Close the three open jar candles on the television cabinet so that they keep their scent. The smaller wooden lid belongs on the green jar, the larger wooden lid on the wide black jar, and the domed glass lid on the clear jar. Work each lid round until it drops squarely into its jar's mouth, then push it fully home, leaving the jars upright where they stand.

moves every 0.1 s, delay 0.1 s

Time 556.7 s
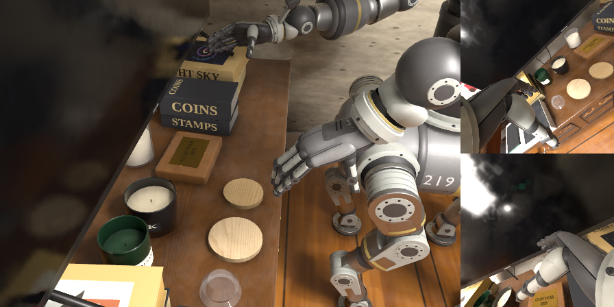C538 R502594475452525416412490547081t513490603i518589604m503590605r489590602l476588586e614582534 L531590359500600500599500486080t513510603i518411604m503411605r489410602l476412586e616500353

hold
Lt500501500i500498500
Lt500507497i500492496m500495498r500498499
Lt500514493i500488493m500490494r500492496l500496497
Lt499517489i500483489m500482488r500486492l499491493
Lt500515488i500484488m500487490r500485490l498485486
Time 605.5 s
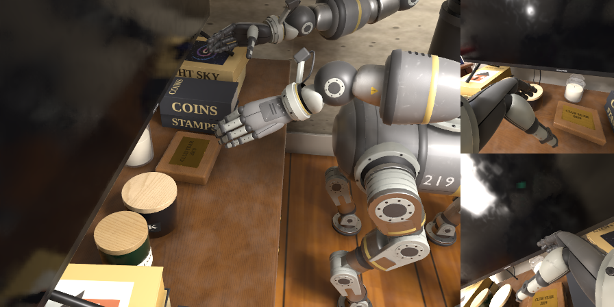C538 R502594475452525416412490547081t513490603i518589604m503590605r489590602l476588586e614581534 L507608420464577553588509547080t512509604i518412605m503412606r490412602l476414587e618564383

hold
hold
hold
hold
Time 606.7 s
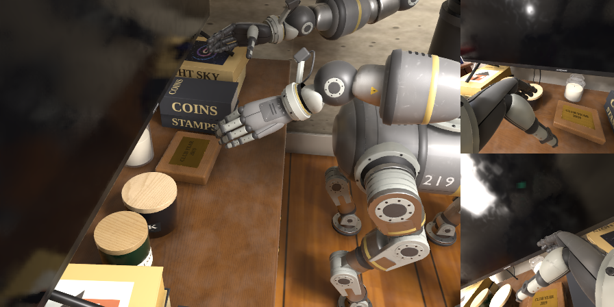C538 R502594475452525416412490547081t513490603i518589604m503590605r489590602l476588586e614581534 L507608420464577553588508547080t512509604i518412605m503412606r490412602l476414587e617564382

done
